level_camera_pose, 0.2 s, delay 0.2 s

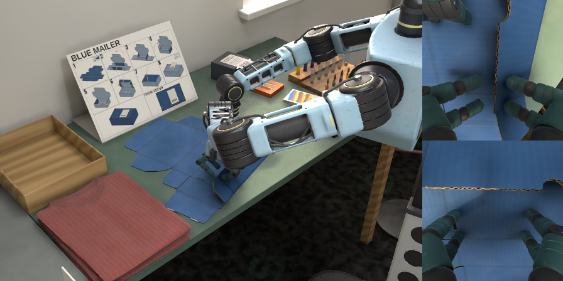R 56 991 1354, 0 100 0, -50 0 -87, 90, tips 19 -52 131, 19 54 131, -19 52 131, -19 -52 131. L 29 984 1205, 2 100 0, 86 -2 -51, 26, tips 19 23 108, 19 -19 108, -19 -19 108, -19 23 108. Base. Camera 1807, 0 58 82, 100 0 0
R514748588500600500450500413090t500500500i500500500m500500500r500500500 L507746551502600500586498449026t500500500i500500500m500500500r500500500 B500500500

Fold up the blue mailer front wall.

R514751589500600500450500413074t500503500i500496500r500502500 L509744550500600499585500447026t500500501r500499501
